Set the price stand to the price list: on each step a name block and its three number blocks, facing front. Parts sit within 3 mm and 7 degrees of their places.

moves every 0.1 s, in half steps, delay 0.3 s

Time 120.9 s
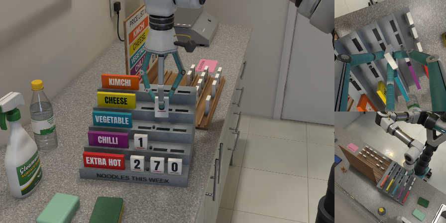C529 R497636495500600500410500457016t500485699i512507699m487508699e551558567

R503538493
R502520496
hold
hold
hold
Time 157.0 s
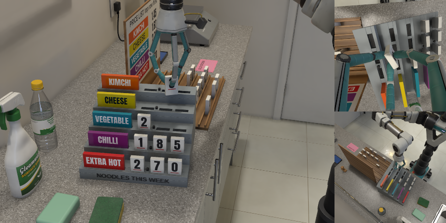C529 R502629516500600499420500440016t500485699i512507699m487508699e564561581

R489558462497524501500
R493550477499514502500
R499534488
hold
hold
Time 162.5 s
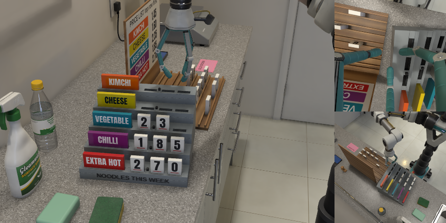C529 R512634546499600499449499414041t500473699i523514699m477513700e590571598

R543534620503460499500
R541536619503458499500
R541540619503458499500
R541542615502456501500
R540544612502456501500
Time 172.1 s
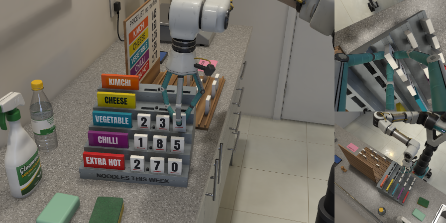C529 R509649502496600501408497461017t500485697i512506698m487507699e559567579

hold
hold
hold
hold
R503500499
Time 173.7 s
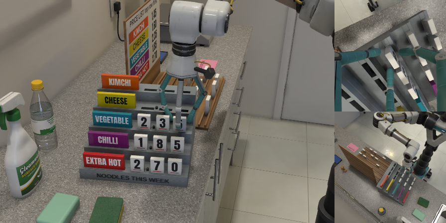C529 R509650502496600501408497461044t500473698i525514698m475514699e559568579

hold
hold
Rt500499500
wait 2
R501478498
R503454499500498500500
R506432510500488500500
R511422523500478500500
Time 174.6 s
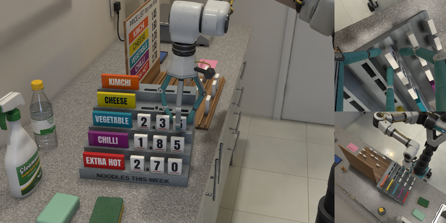C529 R509650502496600501408497461041t500473699i524514699m477513700e559567579

R516430541501468498500
R521442554501460498500e555484537
R526460566501456498500e564496543
R530472576501454498500e572508550
R534482587501454498500e581518554
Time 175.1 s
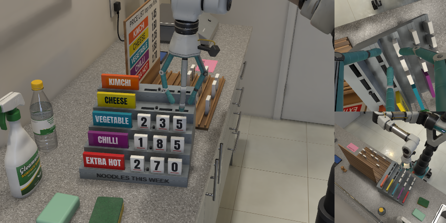C529 R512635510496600500418497443041t500473699i524514699m477513700e566562584

R537490595503454499500e586522552
R540500603503454499500
R542508608503454499500
R544516614501454498500
R544522616501454498500
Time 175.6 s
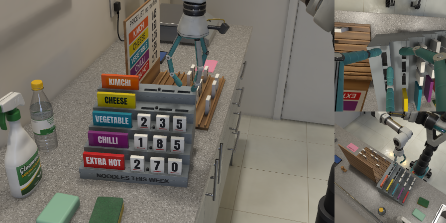C529 R519632528497600500439498421041t500473699i524514699m477513700e584565595

R545530619504454497500
R545536619504452497500
R544540618503452499500
R543542615503452499500
R543544611503454499500
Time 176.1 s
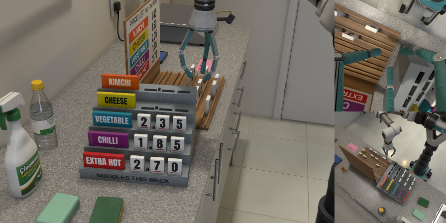C529 R528638554498600499470499405041t500473699i524514699m477513700e606575603

R542546604503454499500
R536548597503454499500
R535548590503456499500
R532550582503462499500
R528548571503470499500
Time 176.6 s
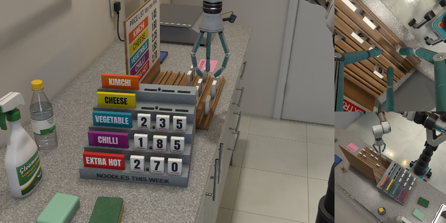C529 R537648579499600499505499400041t500473699i524514699m477513700e625582605

R522544552503480499500
R512536530
R507522512
hold
hold
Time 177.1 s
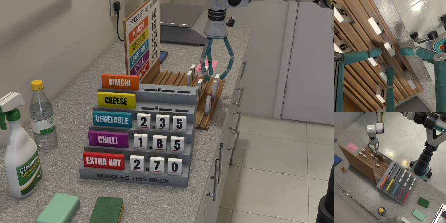C529 R542659593501600500525500403041t500473699i524514699m477513700e633585604

hold
hold
hold
R499496497
R499494497
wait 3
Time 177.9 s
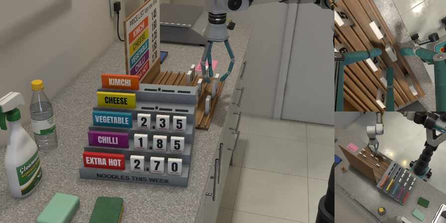C529 R542660594500600500525500403041t500473699i524514699m477513700e633585604

R502518496
R502536496
R504544497
R501538498
R502524496
R502510496
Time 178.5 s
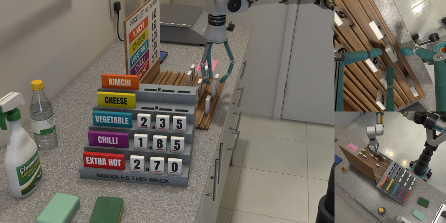C529 R542664594500600500525500403041t500473699i524514699m477513700e633586604

hold
hold
Rt500512500i490494500m510495500
Ri489494500
Ri490494500
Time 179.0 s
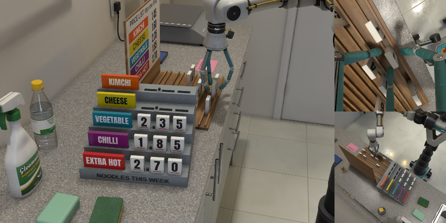C529 R542668594500600500525500403041t500473699i524514699m477513700e633586604

hold
Ri497498500
Ri496498500m501499500
Ri494497499m502498499
Ri493496498m503498499
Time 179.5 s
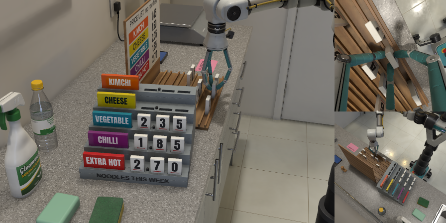C529 R542668594500600500525500403019t500484700i513507700m486508700e633586604

Ri493496497m504499499
Rt500502499i493496496m505500498
Rm506501498
hold
hold
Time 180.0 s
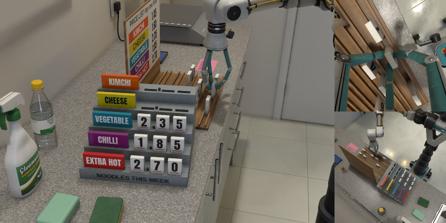C529 R542668594500600500525500403017t500484700i511506700m486507700e633586604

R502478496499502502500
R498458495499506502500
R492438485500516500500
R482432472500526500500
R472430460500534500500
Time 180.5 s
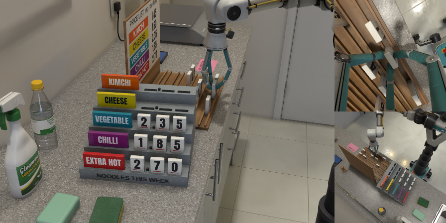C529 R542665594500600500524500403017t500484699i512507699m487507699e634586604

R468432451500538500500
R463432443501542498500
R458430436500542500500
R450430428500542500500
R446430421498544499500
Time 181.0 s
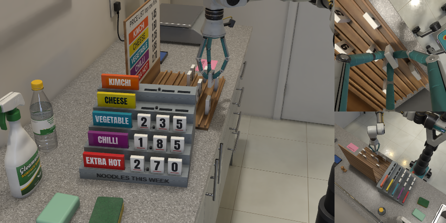C529 R537653587499600500503500400017t500484699i512506699m487507699e626584605

R443430415498544499500
R437432413498544499500e416436485
R435434409500544500500e413430479
R434436407500544500500
R434444402500544500500
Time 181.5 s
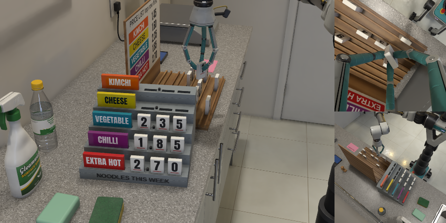C529 R524637569500600499468500405017t500484699i512506699m487507699e608578604

R434450402499544502500
R434456402497544501500
R435464405497544501500e415464455
R437472408498544499500
R439480414500544500500
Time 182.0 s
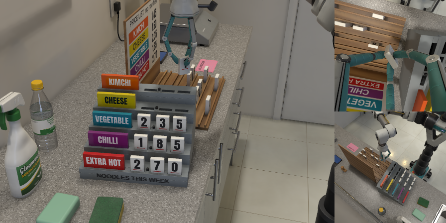C529 R511626551500600500441500419017t500484699i512506699m487507699e587566596

R444492418500544500500
R448502422499544502500
R449518425499540502500
R452532429499536502500e445502458
R460548439499526502500e453508464
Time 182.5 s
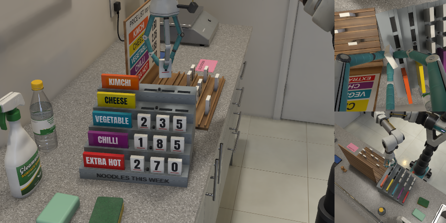C529 R496622531501600499416500446017t500484699i512506699m487507699e569560585

R470560455499516502500
R485556475499508502500
R494544488
R501524494
hold
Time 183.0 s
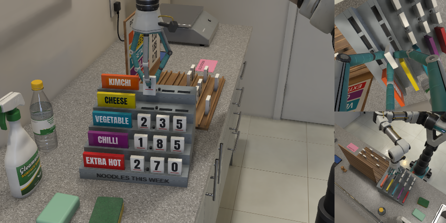C529 R488631520500600499408500462017t500484699i512506699m487507699e559562578

R502500496
hold
hold
R501504498
R501510498
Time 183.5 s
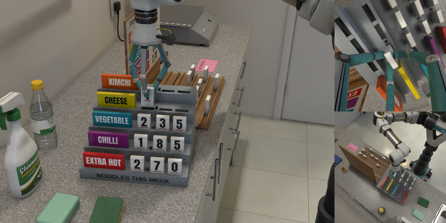C529 R487636519500600499407499462017t500484699i512506699m487507699e559563578

R502512496501502498500
R502510496
R502510496
R502510496
R502512496
R502514496
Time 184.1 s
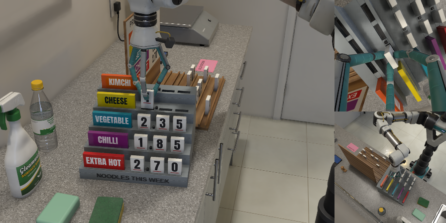C529 R487639519500600499407500463017t500484699i512506699m487507699e558565578

R502514496
R503512499
hold
hold
hold
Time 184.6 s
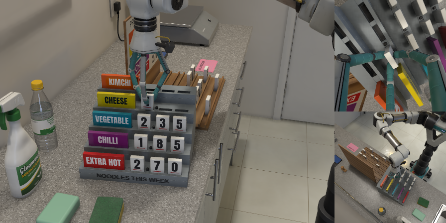C529 R487642519500600499407500463017t500484699i512506699m487507699e558566578

Rt500489500i511506500m489506500
Ri510506499m490506499
R502498496t500488500i510506499m490506499
Rt500496500i506504500m495503500
Rt500500501i502501501m499501501
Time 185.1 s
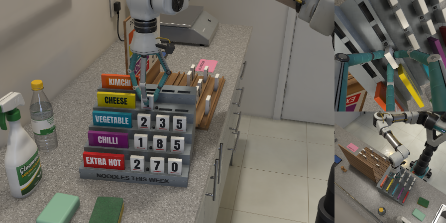C529 R487642519500600499407500463034t500476699i519511699m480512699e558567578

Rt500502500m501499501
hold
Rm501499501
hold
hold
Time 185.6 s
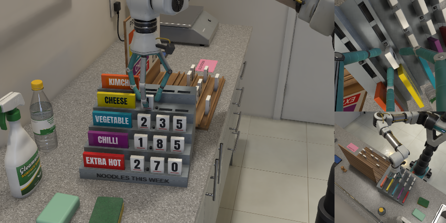C529 R487642519500600499407500463041t500473699i524513699m477513699e558567578

R501478498
R503456499500496500500
R505434504500488500500
R508426511500478500500e517470506
R512436521500468500500
R513450528502460501500
R519470535502456501500
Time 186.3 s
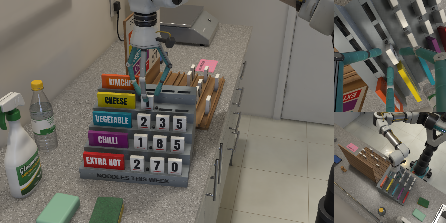C529 R487635520500600499409500459041t500473699i524513699m477513700e559563578

R521480541500456500500
R522492546500456500500
R524502551500454500500
R526512557502454501500
R527522559503454499500e542518533
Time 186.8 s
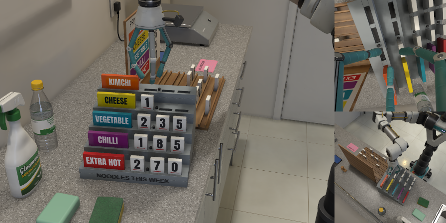C529 R491627527500600499425499434041t500473699i524513699m477513700e565562583

R528530562503456499500
R530536563500456500500
R532542564500454500500
R531546566502454501500
R532550564502454501500
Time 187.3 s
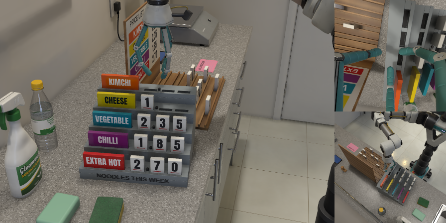C529 R496631541500600500452500413041t500473699i524513699m477513700e574567590

R529552565502454501500
R528554562500454500500
R527554559500454500500
R525552554502454501500e548522520
R525550550502454501500
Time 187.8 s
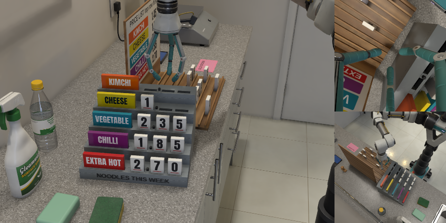C529 R502642555500600500484500401041t500473699i524513699m477513700e585575597

R523550549502458501500
R522552546502464501500
R517546535502478501500
R512536521500488500500
R507520508
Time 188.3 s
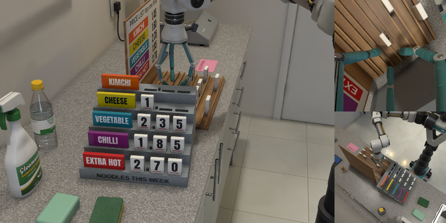C529 R508654567500600500518500402041t500473699i524513699m477513700e594579601

hold
hold
hold
R501516498502502501500
R501534498
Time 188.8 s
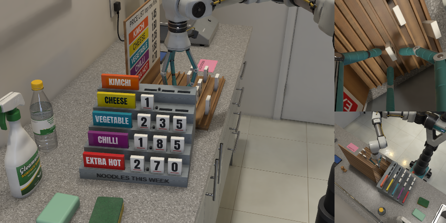C529 R509660572500600500526500403041t500473699i524513699m477513700e596582601

R501544498
R502538496
R502524496
hold
hold
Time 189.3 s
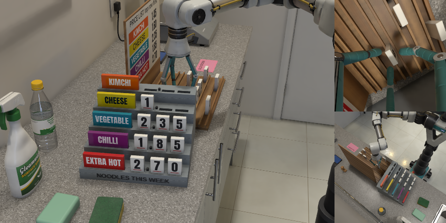C529 R509667572500600500525500403041t500473699i524513699m477513700e596584601

hold
hold
Rt500511501i490494501m510494500
hold
Rt500508500i490495500
hold
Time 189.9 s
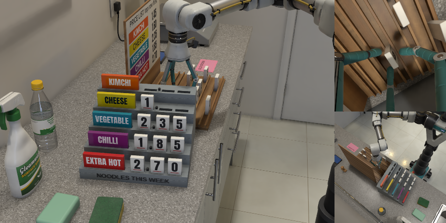C529 R509668572500600500525500403035t500476700i521512699m479512700e596585601

hold
Rt500501500i496498500
Ri495497499m501500499
Rt500502500i493496499
Rt500502499i493496498m502501499
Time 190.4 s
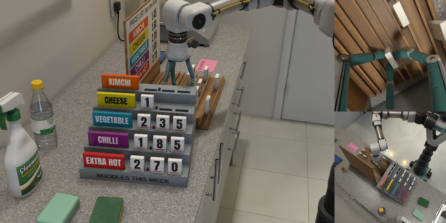C529 R509668572500600500525500403018t500484700i513508700m486507700e596585601

Rt500503499i493496497m503501499
Rt500503498i493495496m504502499
Ri493495495m505502499
hold
hold
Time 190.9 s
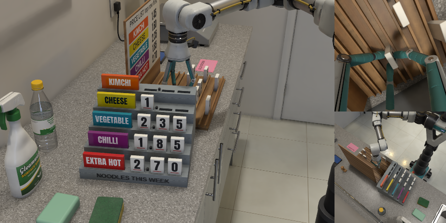C529 R509668572500600500525500403017t500485699i512507699m486508699e596585601

R501476498500502500500
R502452496500504500500
R501420494500510500500e504472502
R501398489500518500500e501464498
R500392482500528500500e497460496
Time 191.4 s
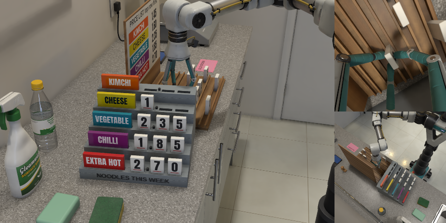C529 R509665572500600500524500403017t500485699i512507698m487509699e596584601

R497398474500538500500
R497408465500544500500
R494414457501546498500
R493424446499546497500
R492430438498546499500
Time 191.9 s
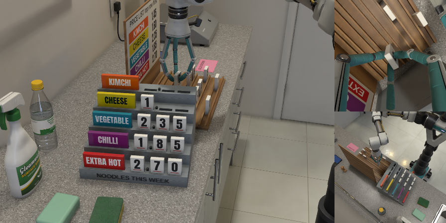C529 R509643567499600500499500400017t500485699i512507698m487509699e595576601

R491440431500546500500
R489446426500546500500
R489456420500546500500e459470478
R487462416498546499500e458468476
R487470414498546499500e457468473
